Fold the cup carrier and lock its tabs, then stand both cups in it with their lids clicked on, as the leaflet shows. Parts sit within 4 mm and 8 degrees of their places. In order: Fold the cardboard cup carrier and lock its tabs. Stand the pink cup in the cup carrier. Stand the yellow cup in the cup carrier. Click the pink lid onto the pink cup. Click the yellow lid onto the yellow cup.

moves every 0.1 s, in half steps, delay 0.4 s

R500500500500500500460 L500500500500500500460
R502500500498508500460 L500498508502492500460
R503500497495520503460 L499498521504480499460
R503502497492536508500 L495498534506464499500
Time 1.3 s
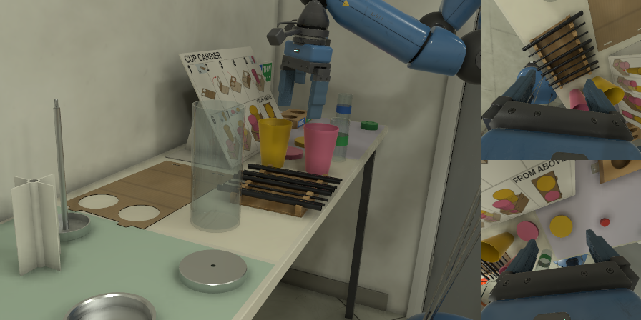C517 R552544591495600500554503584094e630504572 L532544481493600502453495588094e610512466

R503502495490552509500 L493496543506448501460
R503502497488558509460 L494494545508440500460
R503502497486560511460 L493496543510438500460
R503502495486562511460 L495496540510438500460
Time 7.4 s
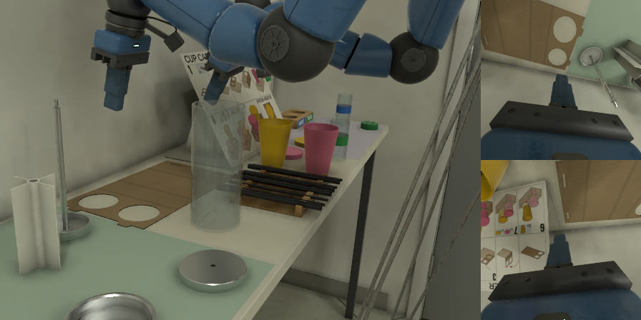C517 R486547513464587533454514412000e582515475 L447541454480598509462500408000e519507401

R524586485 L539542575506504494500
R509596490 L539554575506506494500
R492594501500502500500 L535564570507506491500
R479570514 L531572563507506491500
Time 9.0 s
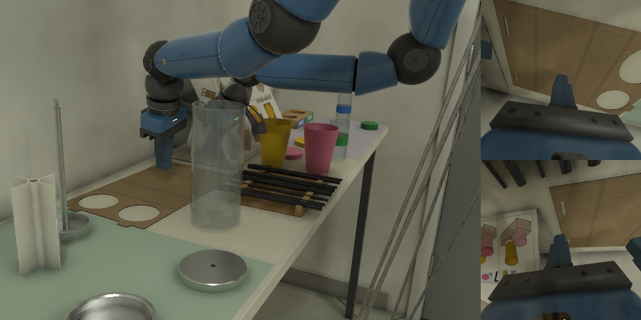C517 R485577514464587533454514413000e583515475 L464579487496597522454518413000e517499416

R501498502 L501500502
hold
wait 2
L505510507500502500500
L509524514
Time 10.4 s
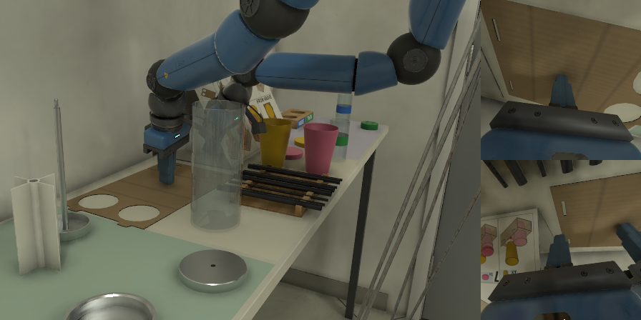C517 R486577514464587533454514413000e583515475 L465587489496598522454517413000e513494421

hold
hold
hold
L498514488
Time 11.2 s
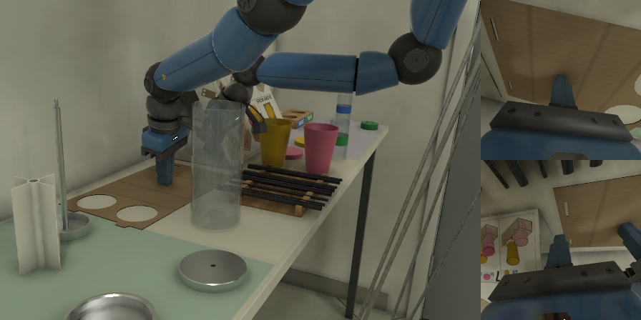C517 R486576514464587533453514413000e583515475 L464588488496597523454518413000e512493421

hold
L502514493
L501514497
L502514499
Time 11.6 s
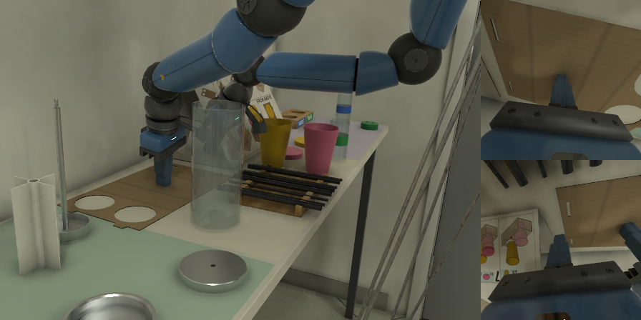C517 R486576514464587533454514413000e583515475 L464588487496597523454519413000e512494421

R498502501
hold
hold
R501516510 L501516497
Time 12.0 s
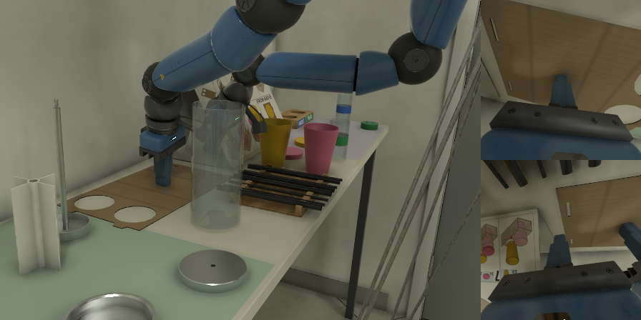C517 R486576514464587533454514413000e583515475 L464588487496597522454518413000e511493421

R505532520 L499518498
R502540518
R500542513
R498538507
R496530501
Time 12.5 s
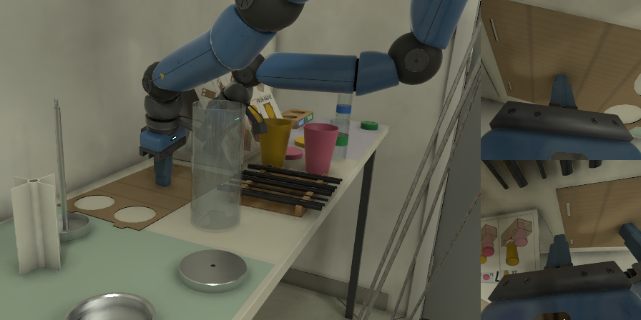C517 R486578514464587533454514413000e583515475 L464588487496598522454518413000e511492422

R495518498
R494508496
R492508494497500499500
R491506493
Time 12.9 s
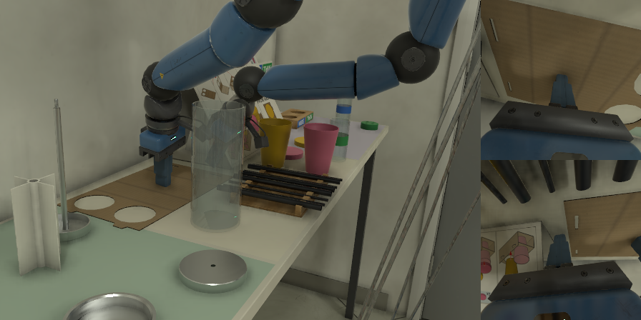C517 R487586517464587533453514413000e582515476 L464588487496598521454517413000e510491423

R491500493
R494492496
R492482496
R492476496496498501500
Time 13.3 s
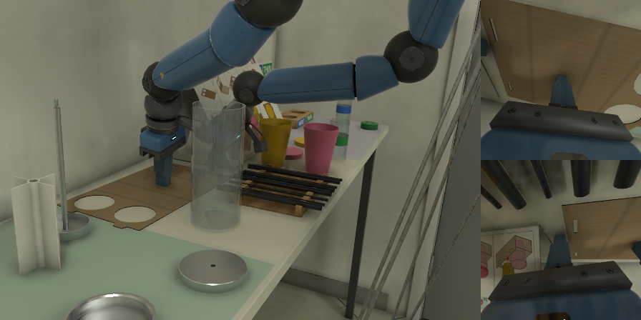C517 R487587517464587534453515413000e581515476 L464588487496598521453517413000e510491423

R491474493489498506500
R490472491482500510500
R489472487479500512500
R487476488480500509500
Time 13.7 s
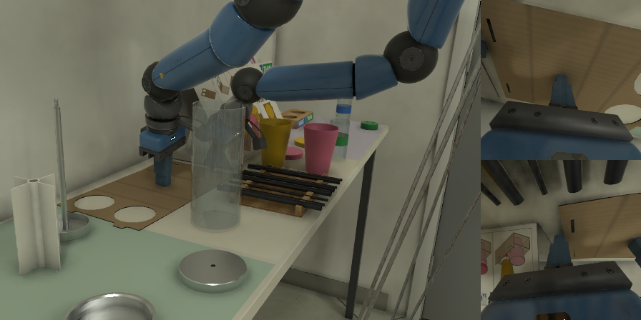C517 R487585516465588533453515413000e581515476 L464588487496598521453517413000e510491423

R491486493487500507500
R492496496
hold
hold
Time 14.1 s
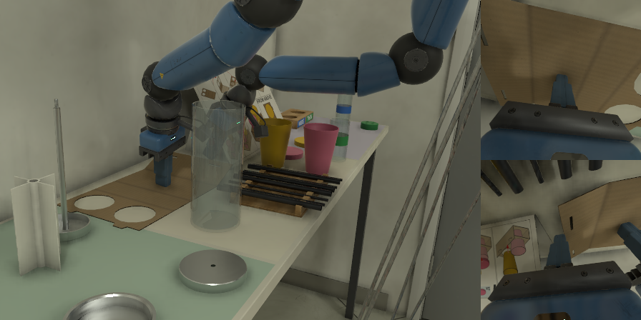C517 R486579514459588524453503412000e584515476 L464588487496598521453517413000e510491423

R499500509494500502524 L500510500
R503496516491502503500 L497502499
R495492510487514507500 L488488491501498504500
R484492497486526509500 L474474481501498510500
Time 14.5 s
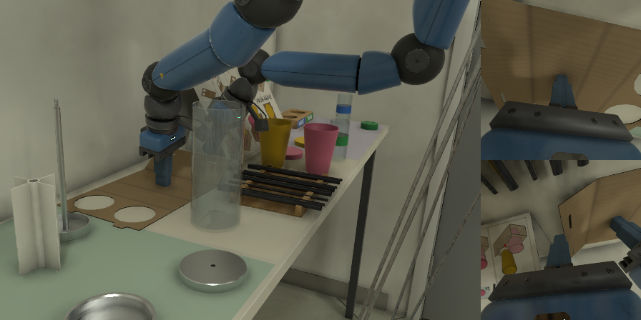C517 R485576513457588520453497412000e585515476 L464588487496598521453517413000e510491423

R483496495485530512500 L463460460500498513500
R487502500485532512500 L456454441498498511500
R489506504489534510500 L455464427491500512500
R490510508491534510500 L453478421482500510500
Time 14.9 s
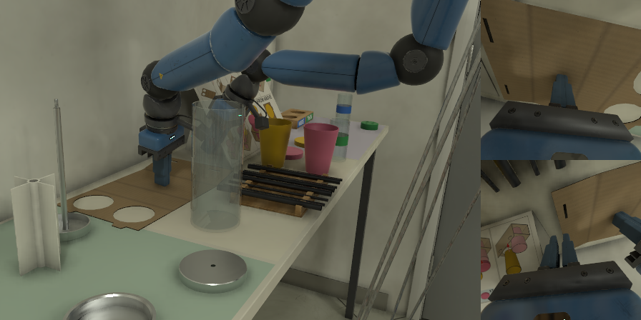C517 R485576515456588516450490414019e585515476 L462587487495598522454517413000e512494420

R491514510494532506500 L453488415477500512500
R491518510497528503500 L452494413473500514500
R496524506499516503500 L454496412473500514500
R500528500 L455494414473500514500
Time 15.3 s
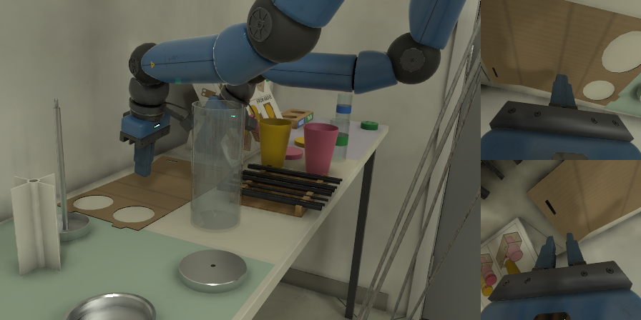C517 R482576515453586518434479428024e584515477 L455579477488597520453512412000e516502410

R501528497 L464496428477500512500
R501526496501500497500 L474496450484500510500
R499522496 L487498475491500505500
R497518497501500497500 L495500493
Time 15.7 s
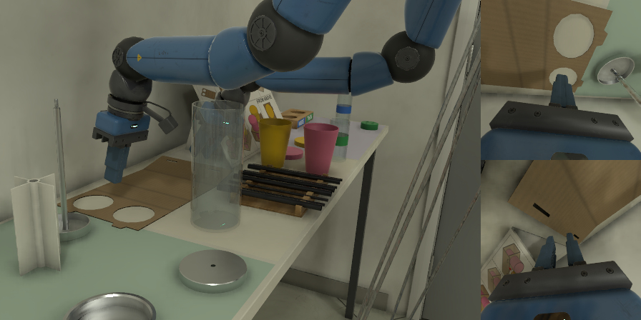C517 R480580517454585525421473446024e581515477 L443577456477597501453490412000e516504405

hold
hold
hold
hold
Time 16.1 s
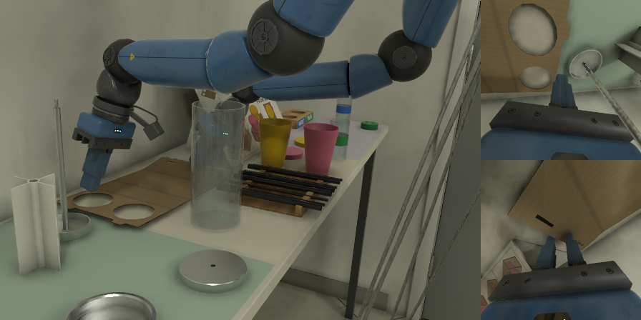C517 R480586516455585525420474446024e579514477 L437576445471595489454476414000e516505403

R499510498500500500500 L498500501
L498500501
L496502501
hold
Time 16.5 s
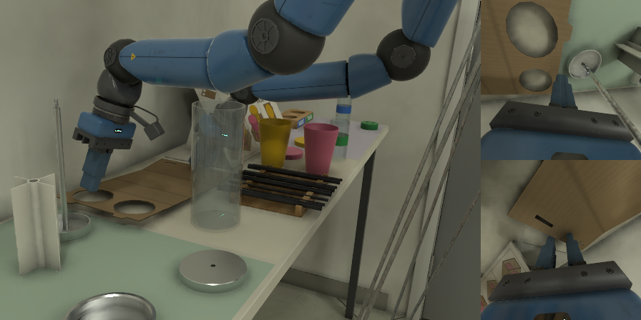C517 R480586516455586526420475446024e579514477 L437576445470595489454476414000e516505403

hold
hold
L497510484500498500500
L494522470
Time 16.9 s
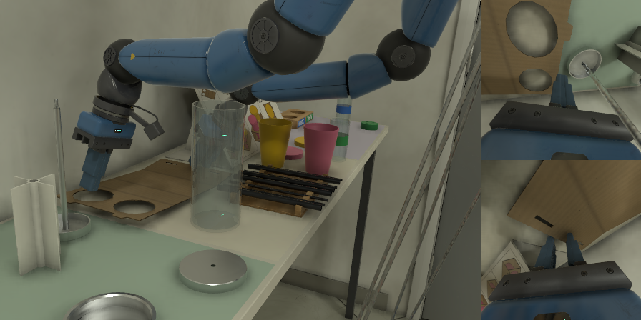C517 R480586516455585527420475446024e579514477 L437576445470595489454476414000e516504403

L495534479500498500500
L498542494
L498536501
L498524501
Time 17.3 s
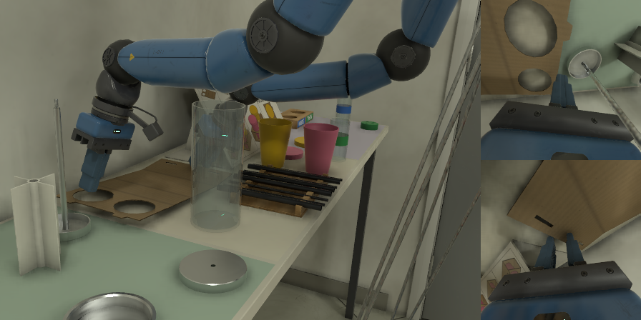C517 R480586516456585527420475446024e579514477 L437576445470595489454476414000e516505402

L502512506
L507502513
L504486511505500496500
L501474508511500494500
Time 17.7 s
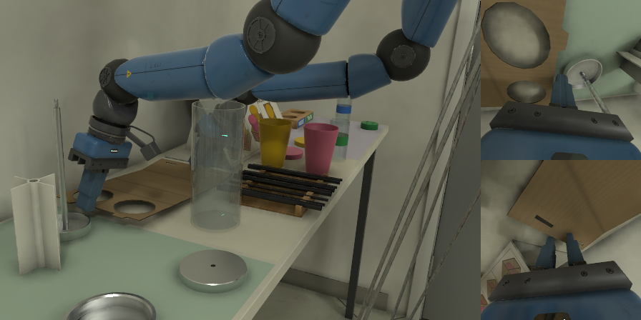C517 R479586516456585527420476446024e579514477 L436584441471595488455476414000e514504402

L504476511518500491500
L505482515523500488500
L509484518526500484500
L510484522527500486500
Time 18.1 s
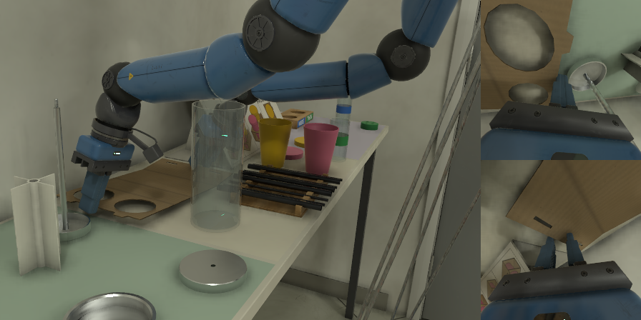C517 R479586516456585527420475446024e579514477 L437585442471595489456476414000e514504403

L514476527523500488500
L517468536521502488500
L522466543521502488500
L523470547525500487500
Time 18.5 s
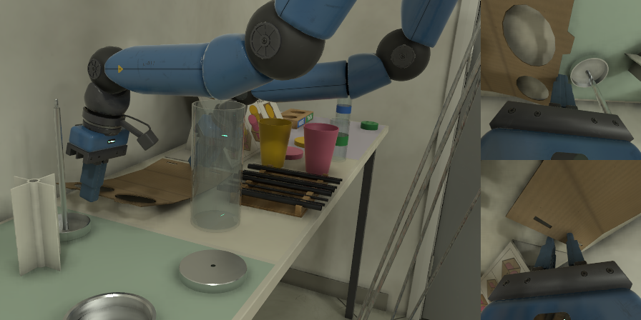C517 R479586516456585527420476446025e579514477 L438580443478597502455492411000e515506398

L527480552528500484500
L528488554532500482500
L525504553530500483500
L522522545525500487500
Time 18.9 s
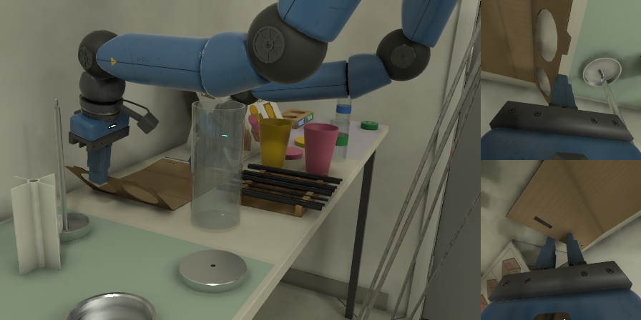C517 R479586516456585527420476446024e579514477 L440573449486597519454511412000e516507397

L516538534516500492500
L509548520
L503552508
L497552497
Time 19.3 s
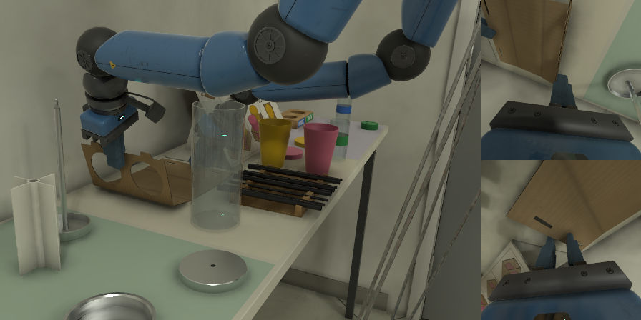C517 R479586516456585527420475446024e579514477 L447570461498591541457537417000e516507396

L495548493
L495538493
L497524497
hold
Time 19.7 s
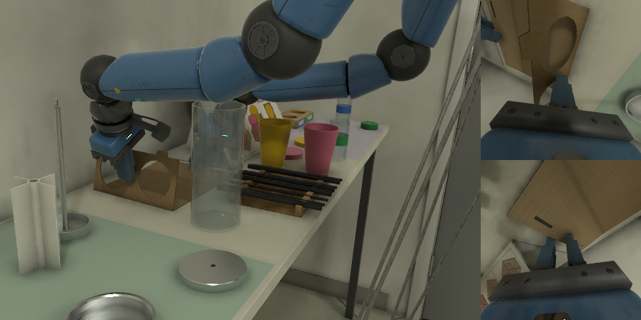C517 R480586516456585527420475446024e579514477 L449577466501588548459544420000e514505398

L501508502
hold
L501504504
L503494508
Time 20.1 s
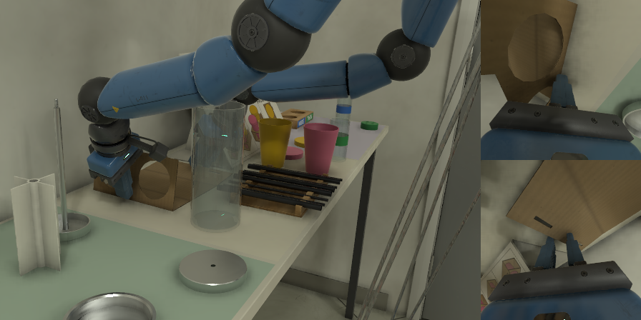C517 R479586516455585527420475446024e579514477 L448586464501588548459544420000e511503399

L505482513
L507470519
L511466526498502501500
L516466533487502505500
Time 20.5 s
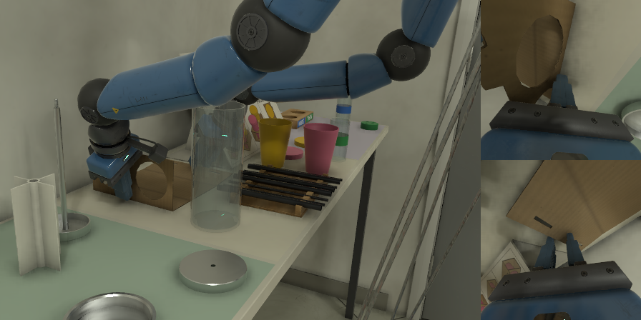C517 R479586516455585527420475446024e579514477 L448586464501588548459544420000e511503399

L517470536476500511500
L518476540473500514500
L519480542474500516500
L519488542473500514500
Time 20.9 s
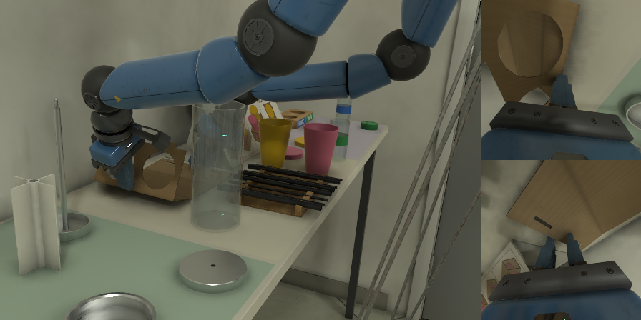C517 R479586516456585527420476446025e579514477 L449582466501588547459543420000e513505399

L518498538477500512500
L511512524486500507500
R499506498497498499500 L503522509
R495496498497494499500 L498524501
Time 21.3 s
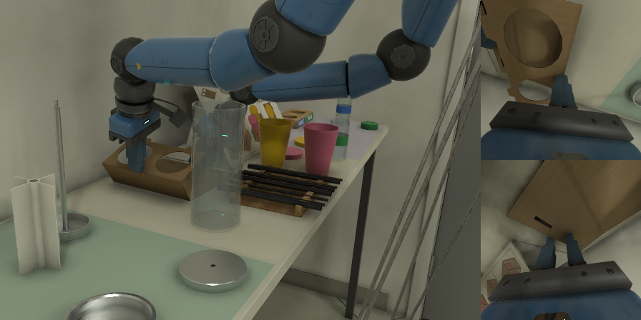C517 R479586516455585527420475446024e579514477 L453574474492595529455522414000e517504405

R487482494499488498500
R484474491502480495500
R485470486504474494500
R483470481503470497500
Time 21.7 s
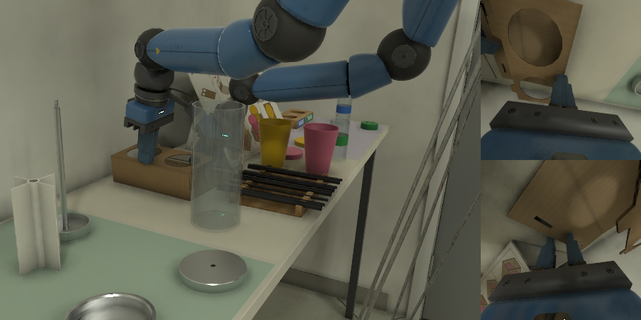C517 R480586516455585527420475445024e578514477 L456573479486597518454510412000e517501411

R481472477501466497500
R481476475498464501500
R481478475495468504500
R486488484495480504500
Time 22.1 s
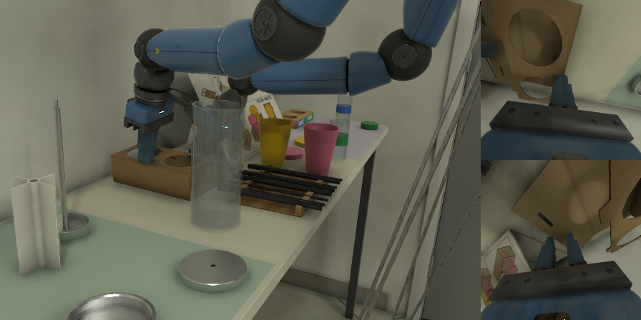C517 R479580514455586522428479434025e579514477 L456573479486597518454510412000e517501412

hold
R493502498
hold
hold
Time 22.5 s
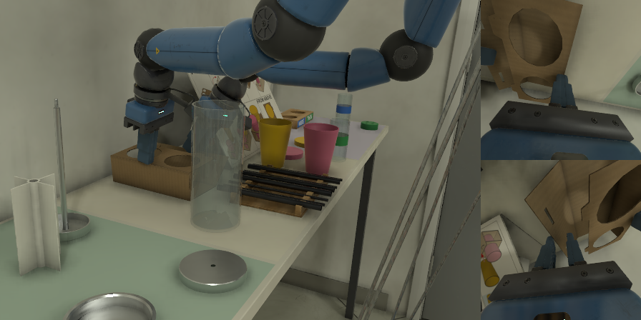C517 R476574509451586511446479419025e579514478 L456573479486597518454510412000e517501411

R488496491494492502500
R481488483491484503500 L497522499
R480488479489488506500
R483490481487496507500
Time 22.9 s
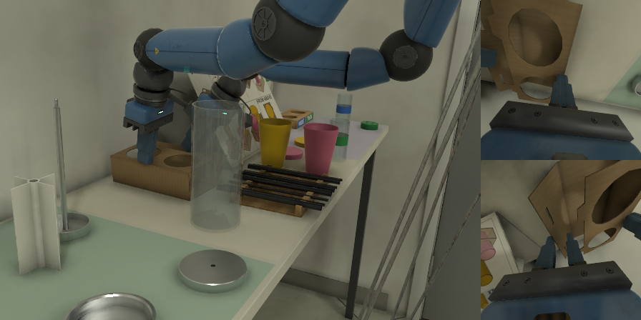C517 R476574508450586508448478417024e580514478 L456573479487597518454510412000e517501411

R486494484487500507500 L499522503
R487496488487500507500
R490504491491500503500 L499520504
R492510494494500502500 L500520506
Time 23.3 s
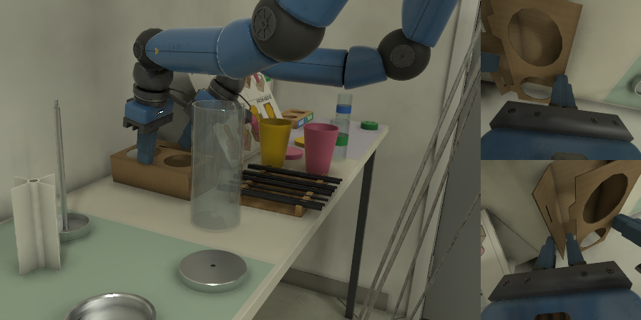C517 R473571505447585500455472415024e579514478 L456573479487597518454510412000e517501411

R494514496 L499518504
R495514498
R496512499
hold
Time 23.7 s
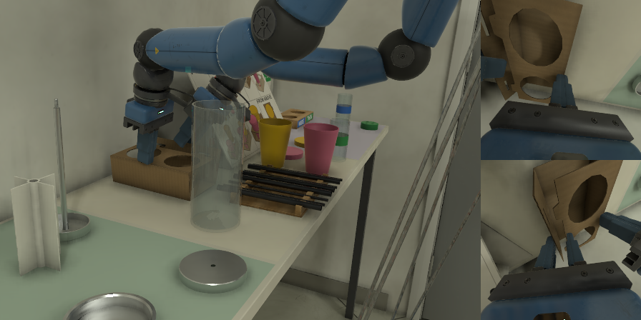C517 R472570502444582494456464418024e579514478 L456573479487597518454510412000e517501412

hold
hold
R492504496505500496500
R491504493513500493500
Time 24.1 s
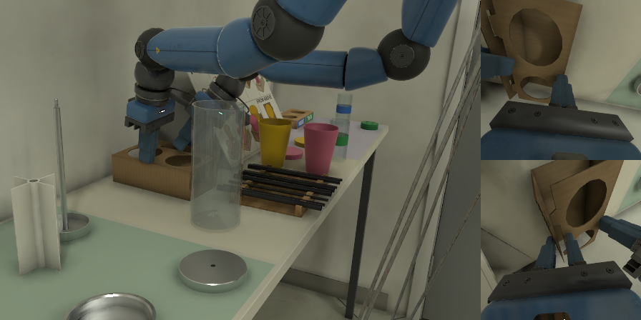C517 R471572501443582493457463418024e579514478 L456573480487597518454510412000e517501412

R491504493514500493500
R492506494512500492500
R492506496512500492500
R493506498513498493500 L497516499
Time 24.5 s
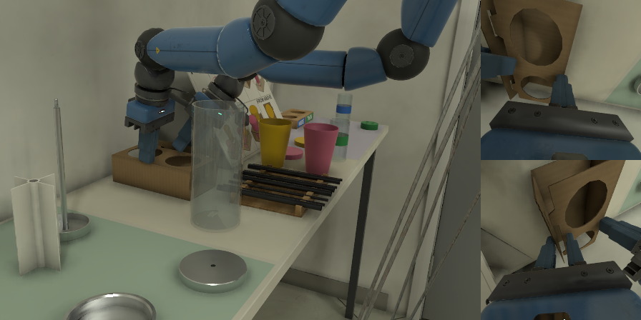C517 R471572500444583495456466417024e578514478 L456573480487597518454510412000e517501412

R493504498513500493500 L498516501
R492504496511500494500
R492504494504500499500 L499520503
R492504494496500501500 L499522503
